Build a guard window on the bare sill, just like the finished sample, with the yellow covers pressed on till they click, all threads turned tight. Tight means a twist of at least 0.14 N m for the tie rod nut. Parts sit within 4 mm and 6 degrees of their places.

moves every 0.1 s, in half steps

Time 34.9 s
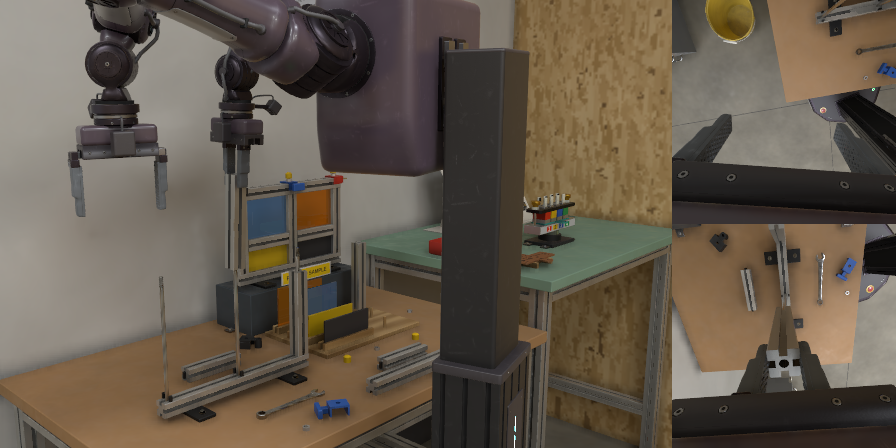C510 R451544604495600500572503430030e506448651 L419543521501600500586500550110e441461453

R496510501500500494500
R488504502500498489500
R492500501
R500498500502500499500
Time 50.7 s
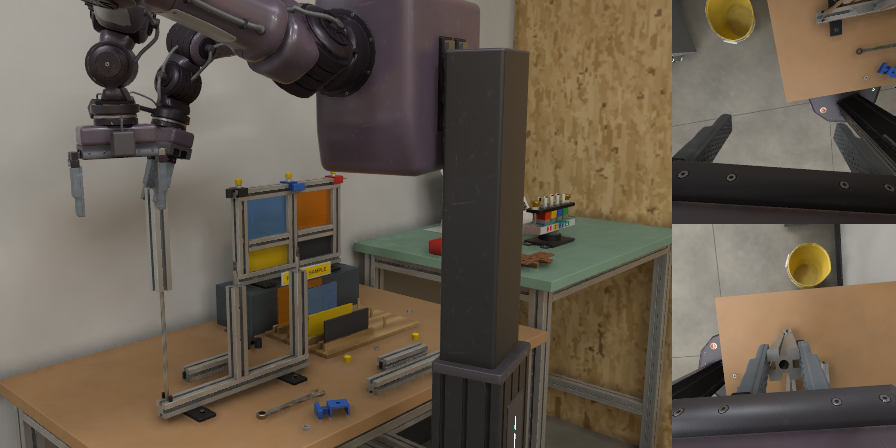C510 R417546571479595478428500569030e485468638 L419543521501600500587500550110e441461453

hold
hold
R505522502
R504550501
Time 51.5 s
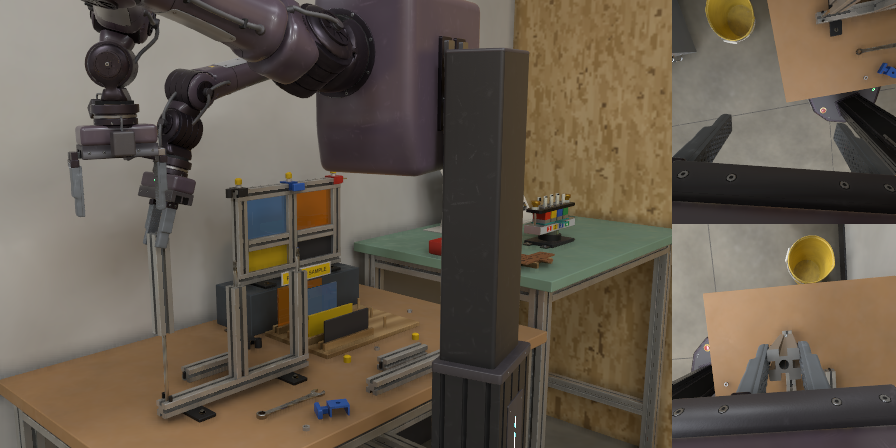C510 R417567571479595478428500569030e483479637 L419543521501600500586500550110e441461453

R504588501
R504588501
R503586501
R503582501
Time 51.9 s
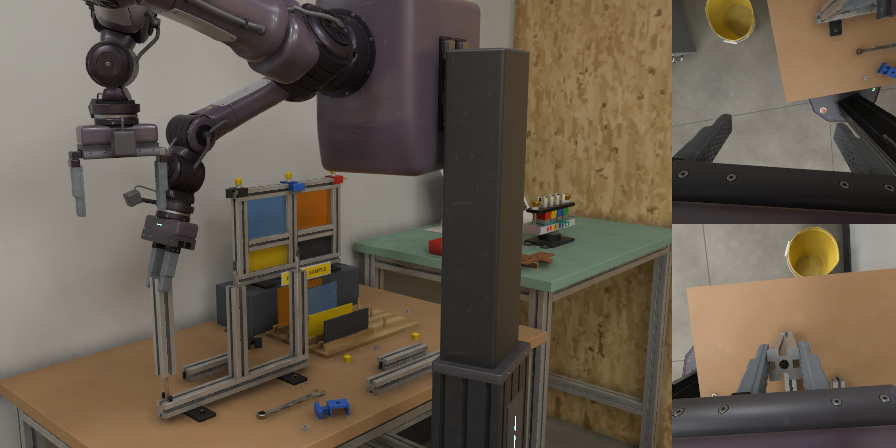C510 R417590571479595478428500569030e481490634 L419543521501600500587500550110e441461453

R503564501
R503546501
R503532501
R503520501
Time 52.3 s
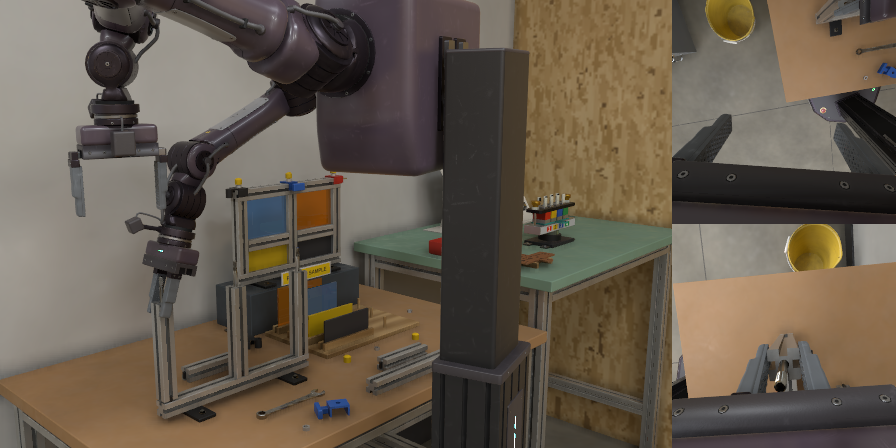C510 R417600571479595478428500569030e481497631 L419543521501600500586500550110e441461453

R503508501
hold
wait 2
R503502501500500500514
hold
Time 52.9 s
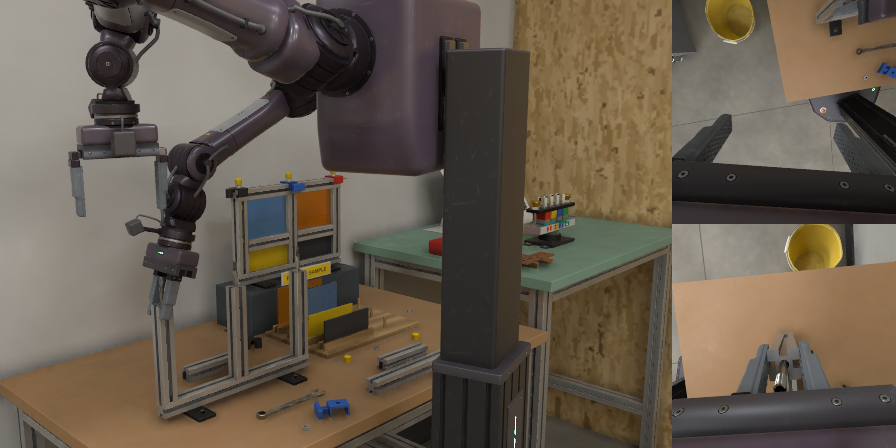C510 R417600571479595478428500569030e481498631 L419543521501600500587500550110e441461453

hold
hold
hold
hold
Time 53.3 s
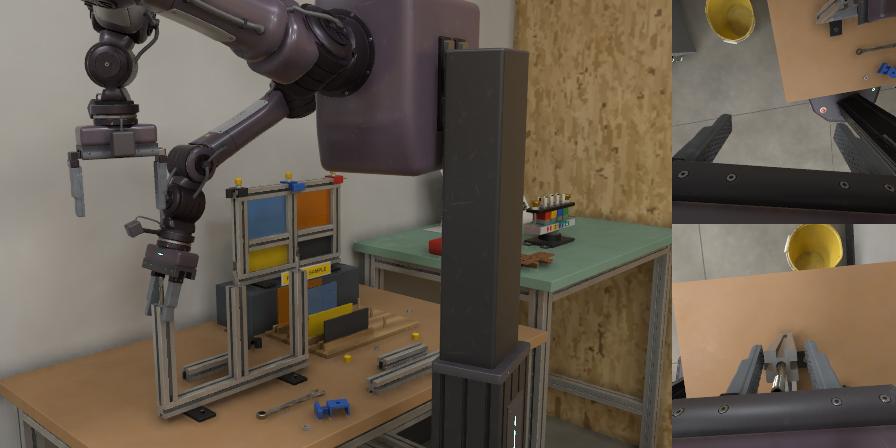C510 R417601571479595478428500569044e481498631 L419543521501600499587500550110e441461453

R504486501
R504464501
R503438501500500500482
R503410501
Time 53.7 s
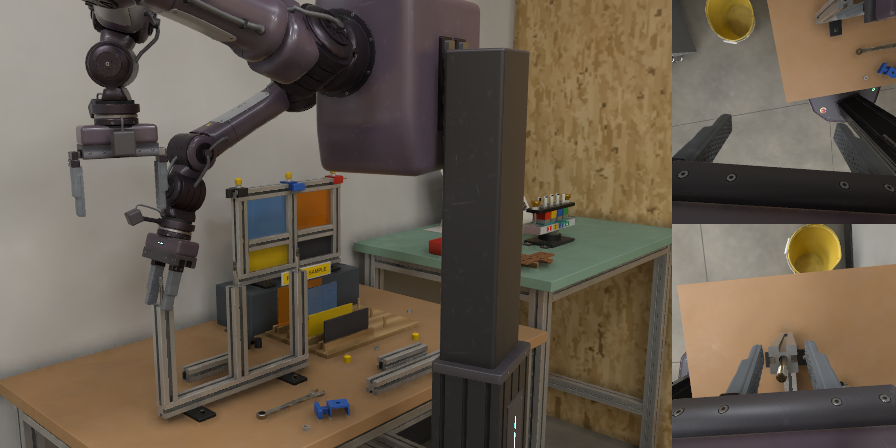C510 R417594571478595478428500569044e481494633 L419543521501600500587500550110e441461453

R512400511
R529406530501500497500e518438540
R553434554e535448558
R571472575501500497500e553474575
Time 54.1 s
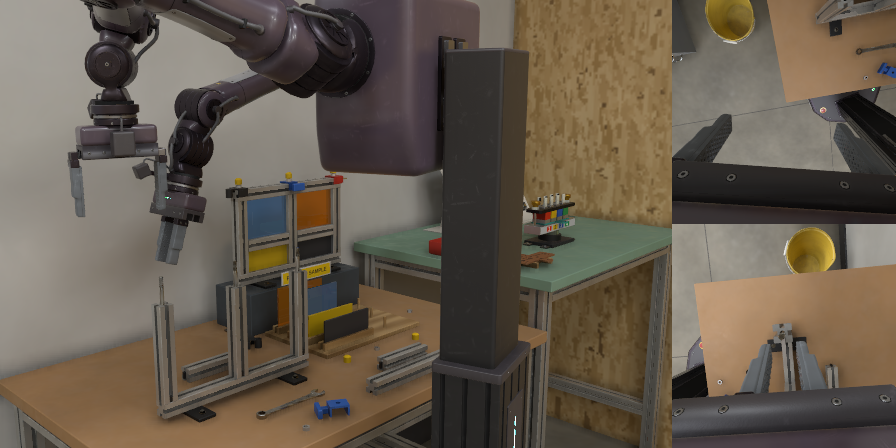C510 R423574577479595479428500569026e486481643 L419543521501600500587500550110e441461453

R582498590501500497500e566492579
R587506592e576494577
R585502591501500497500
R584504589503500497500
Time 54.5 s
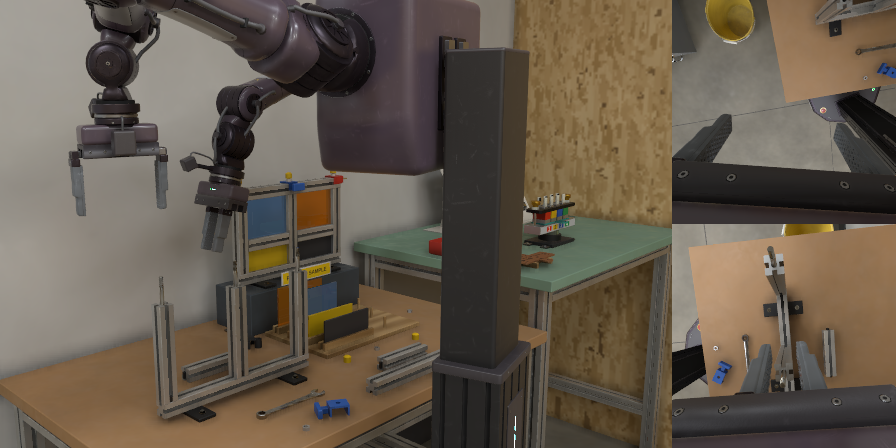C510 R440575598480596480428500570026e503479660 L419543522501600499587500550110e441461453

R584504589503500497500
R584504589
R586504589501500497500
R587504591e606492531
